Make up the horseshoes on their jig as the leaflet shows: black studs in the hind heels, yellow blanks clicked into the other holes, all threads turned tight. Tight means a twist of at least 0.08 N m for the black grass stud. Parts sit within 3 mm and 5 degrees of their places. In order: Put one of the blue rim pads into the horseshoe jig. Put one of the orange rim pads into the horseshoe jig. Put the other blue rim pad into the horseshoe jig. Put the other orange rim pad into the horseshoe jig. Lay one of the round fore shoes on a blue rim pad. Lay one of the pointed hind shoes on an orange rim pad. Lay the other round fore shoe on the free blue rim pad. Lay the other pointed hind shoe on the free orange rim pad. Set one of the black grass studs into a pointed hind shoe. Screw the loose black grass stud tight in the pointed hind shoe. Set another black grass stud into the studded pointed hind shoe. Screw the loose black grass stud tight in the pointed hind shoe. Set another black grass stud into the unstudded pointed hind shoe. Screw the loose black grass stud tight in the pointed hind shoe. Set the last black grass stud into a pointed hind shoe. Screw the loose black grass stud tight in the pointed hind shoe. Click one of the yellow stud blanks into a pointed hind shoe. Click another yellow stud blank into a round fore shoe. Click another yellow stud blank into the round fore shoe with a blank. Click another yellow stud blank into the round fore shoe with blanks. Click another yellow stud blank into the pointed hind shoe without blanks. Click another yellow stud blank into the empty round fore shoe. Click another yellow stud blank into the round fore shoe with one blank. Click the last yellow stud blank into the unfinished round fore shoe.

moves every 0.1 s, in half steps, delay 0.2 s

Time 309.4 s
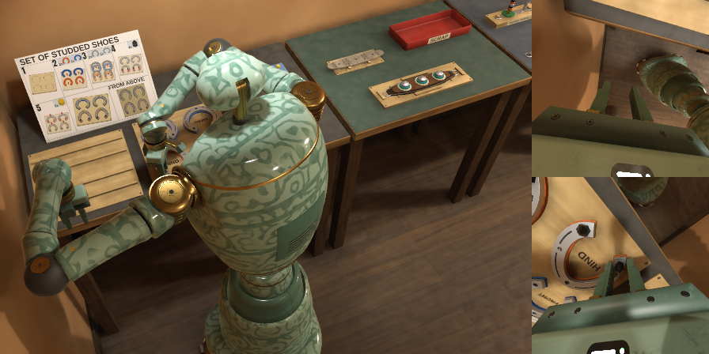C550 R406822525500600500491500400014e456735568 L357799458500600500593500538035e373745387

R500500500500508500494
R500500500500550500500
R500500500500592500500e502516507
R501500498500612500500
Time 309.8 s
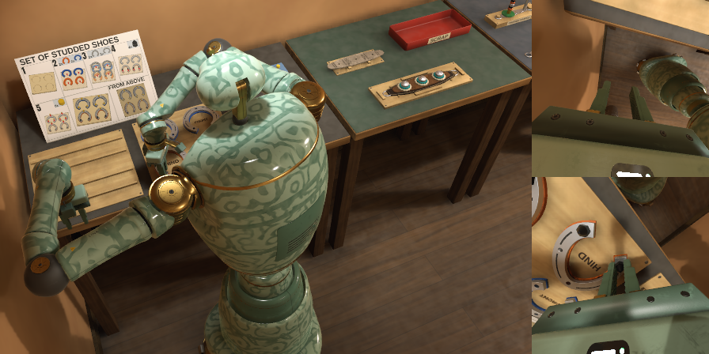C550 R406822525500600500475500403013e456736568 L357799458500600500593500538035e373745387

R501500498498616499500
R503500500498616499500
R501500498500616500500
R501500498500618500500
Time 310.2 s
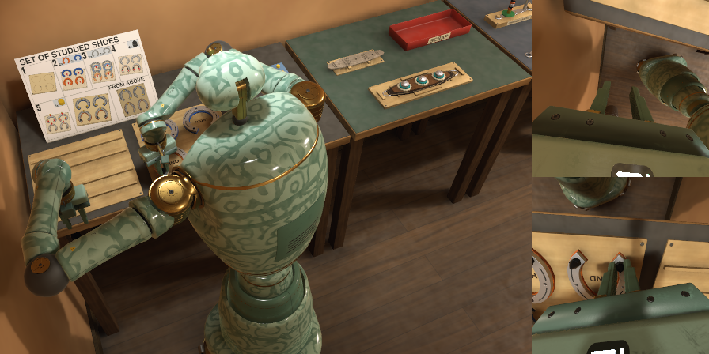C550 R406822525501600500407501465013e456739569 L357799458500600500593500538035e373746387

R501500498499616502500
R500500500499616502500
R500500500497616500500
R500500500497616500500e507528510
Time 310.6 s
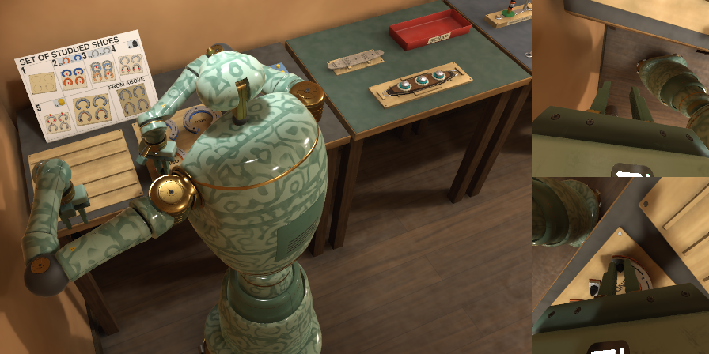C550 R406822525500600500408500539013e457742570 L357799458500600500593500538035e373746387

R500500500500616500500
R501500498500618500500
R501500498500618500500
R503500500498616499500
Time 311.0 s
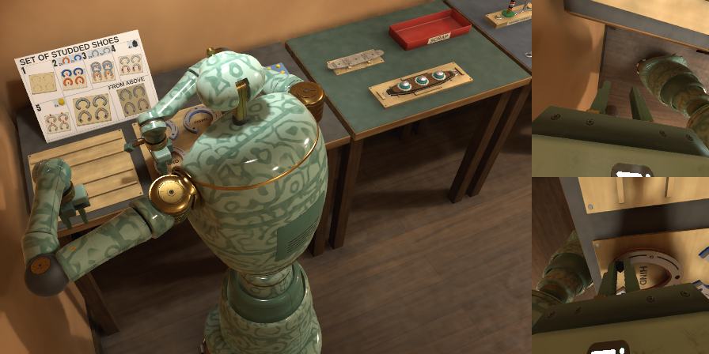C550 R406822525500600500482500598013e458747572 L357799458500600500593500538035e373746387

R502500501497616500500
R502500501500616500500
R501500498500616500500e504534501
R501500498500616500500
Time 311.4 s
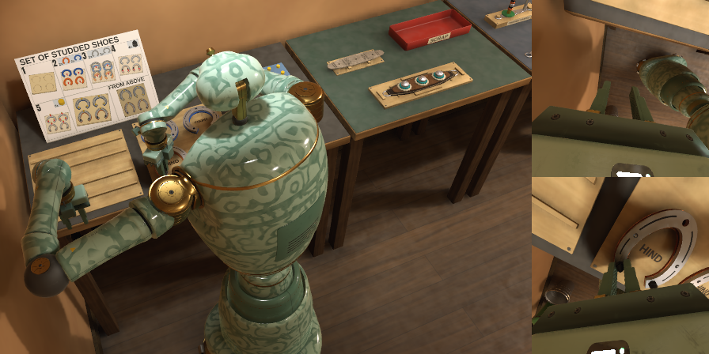C550 R406822525500600500554500584013e459752573 L357799458500600500593500538035e373746387

R500500500498616499500
R500500500498616499500
R500500500500618500500
R500500500500618500500
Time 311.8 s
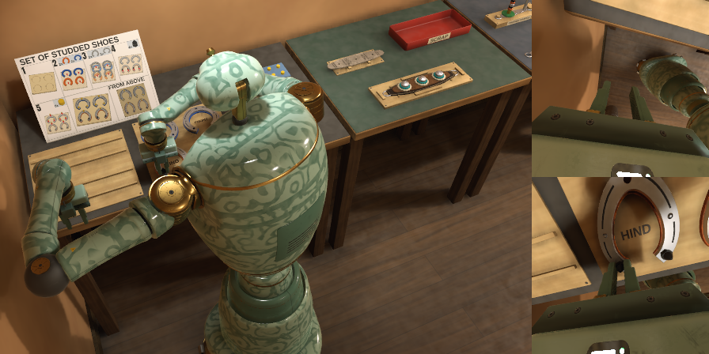C550 R406822525500600500600500502013e460759573 L357799458500600500593500538035e373746387

R503500500500608500500
R503500500500566500500
R500500500499524502500
R500500500
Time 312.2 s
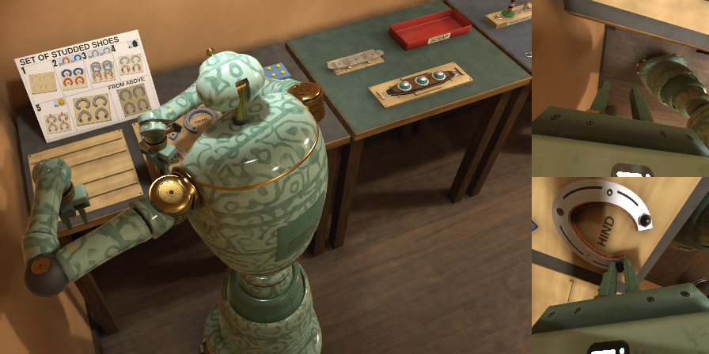C550 R406822525500600501583500444013e461765572 L357799458500600500593500538035e373746387

R500500500500500500500
hold
hold
R500500500500500500510
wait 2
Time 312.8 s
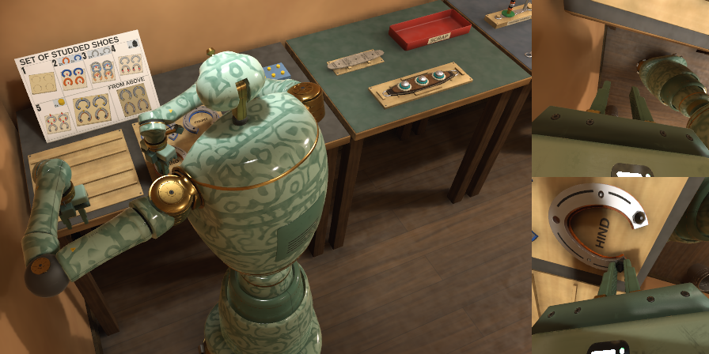C550 R406822525500600500581500442023e461765572 L357799458500600500593500538035e373746387

hold
R503500500500492500500
R501500498500452500500
R500498500500408500500
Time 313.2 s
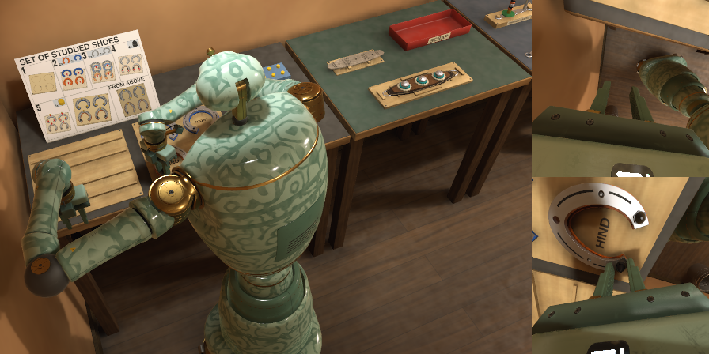C550 R406822525500600500585500448023e461765572 L357799458500600500593500538035e373746387

R500498500500388500500
R501498498500384500500
R501498498500382500500
R500498500499384502500
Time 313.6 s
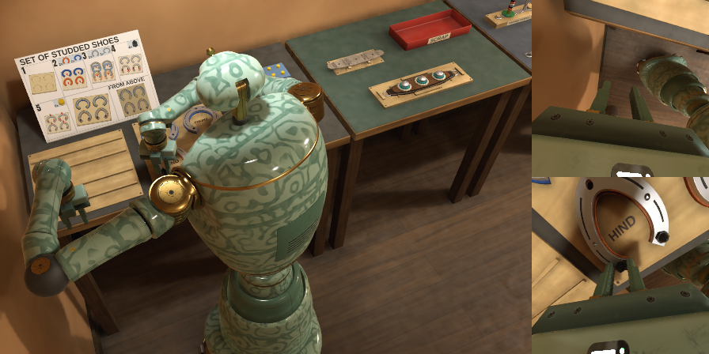C550 R406822525500600500596500527023e460758573 L357799458500600500593500538035e373746387

R500500500499384502500
R501500498502384501500e497480498
R501498498502384501500
R501498498500384500500
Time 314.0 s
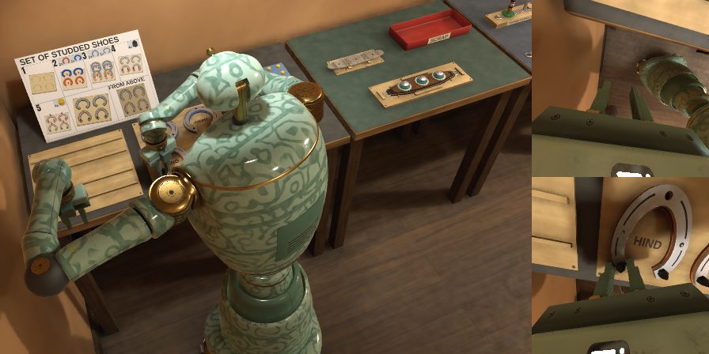C550 R406822525500600500551500586023e459753573 L357799458500600500593500538035e373746387

R502498501500384500500
R502500501500384500500
R500498500500384500500
R500498500500384500500
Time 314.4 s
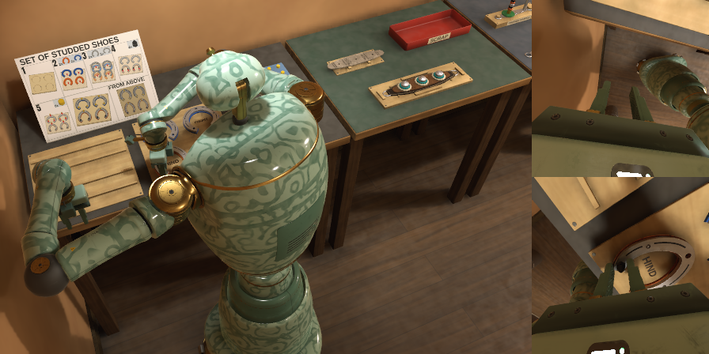C550 R407822525500600499456501590023e458747572 L357799458500600500593500538035e373745387

R500498500500384500500
R500498500502384501500
R501500498500382500500
R501500498500384500500
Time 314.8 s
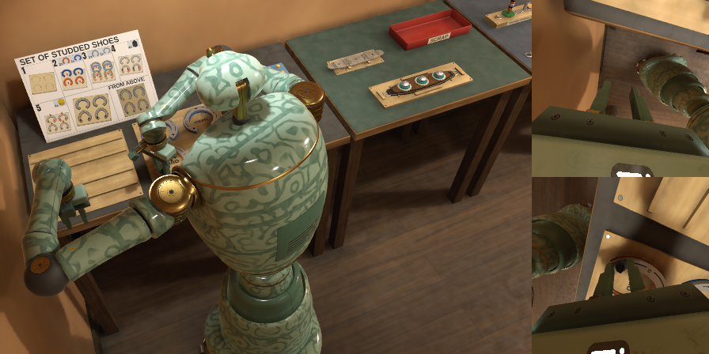C550 R406822525500600500406500535023e457742570 L357799458500600500593500538035e373745387

R500500500500384500500
R502498501500384500500
R503498500500384500500
R501498498500384500500
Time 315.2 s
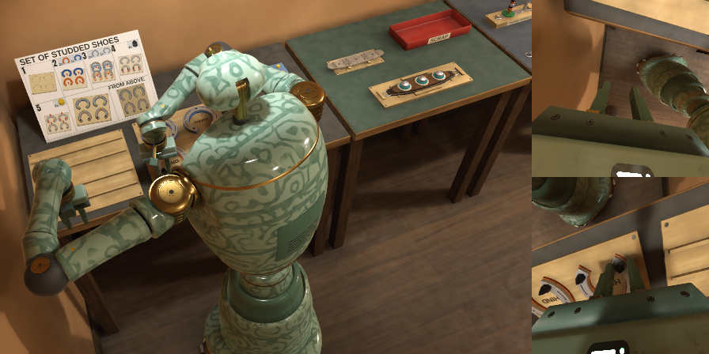C550 R407822525501600500419500442023e456738569 L357799458500600500593500538035e373745387

R500500500500384500500
R500500500500392500500
R500498500502432501500
R500498500502474501500
